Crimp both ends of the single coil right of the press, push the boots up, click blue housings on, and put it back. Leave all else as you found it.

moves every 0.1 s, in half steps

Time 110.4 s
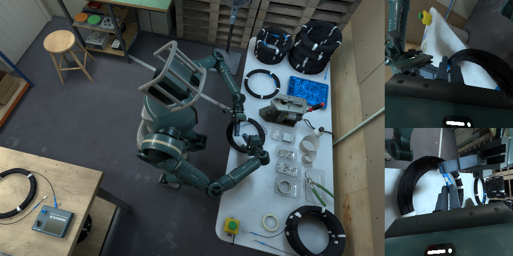C564 R574810391474552581510418556005e524782308 L563809389494548412487587548008e537777505

hold
L504500501
L511500501
L516500500501498502500
L521502501
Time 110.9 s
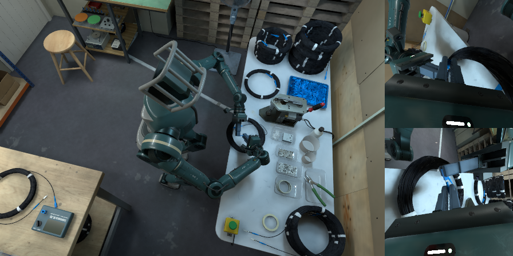C564 R574810391474552581510418556005e524782308 L565809389494548412486586548008e537777505

L521502501
L525502502
L530504503
L534504504
L535504505
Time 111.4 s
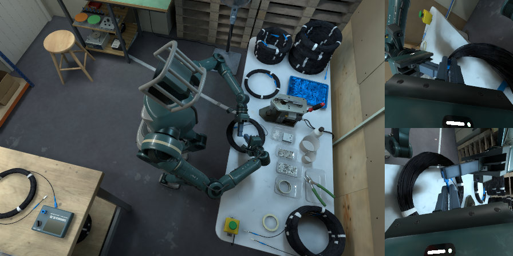C564 R576811390477553582511418556005e524781308 L568809388491547412486586548008e538779503

L533504506
L526502506
L520502505
L512502505
L508500506
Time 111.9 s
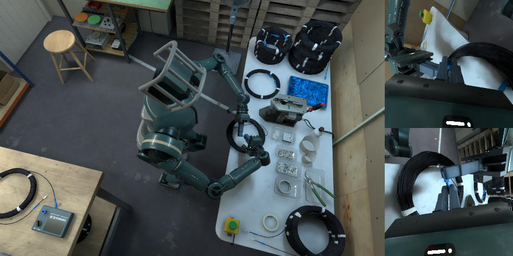C564 R576811390477553582510418556005e524781308 L568809388491547412486586548008e538779503

hold
hold
L513502503
hold
R488500503501496502519
hold
